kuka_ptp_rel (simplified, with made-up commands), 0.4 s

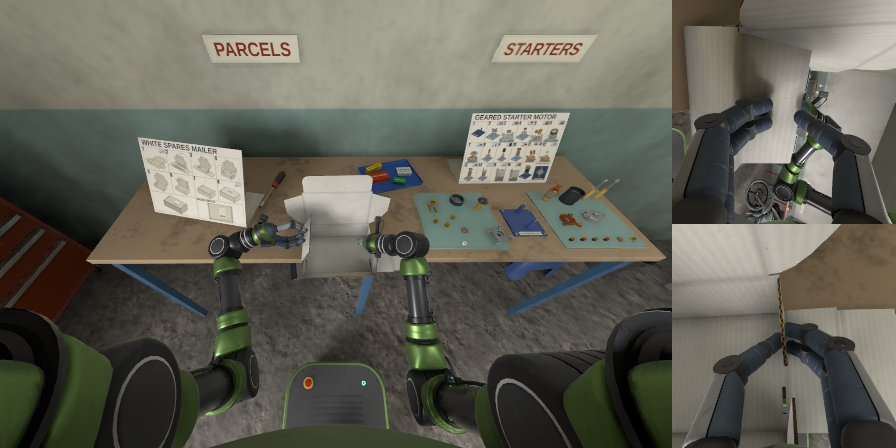R joints -3 -2 117 41 -81 81, 563 -127 892, 61 3 -79, 6 -100 1, 0, tips 0 -7 144, 12 7 146, -12 7 147. L joints 17 3 99 110 -88 100, 526 113 984, 26 -91 -34, 7 -33 94, 23, tips 0 20 144, 12 -20 145, -12 -20 145. Torso joints 592. Base. Head 0 53. Camera 107 1 1590, 61 0 -80, 0 -100 0

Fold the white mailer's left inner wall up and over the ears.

R: PTP_REL {A1 -0.04, A2 0.05, A3 -0.05, A4 -0.04, A5 0.01, A6 0.04}
L: PTP_REL {A1 -3.12, A2 0.07, A3 5.60, A4 -13.93, A5 0.80, A6 4.17}
L: GRIP(31.7)
L: SET_thumb({thumb_x 0.0, thumb_y 5.9, thumb_z 2.0})
L: SET_index({index_x 0.0, index_y -4.7, index_z 1.0})
L: SET_middle({middle_x 0.0, middle_y -7.4, middle_z 2.7})
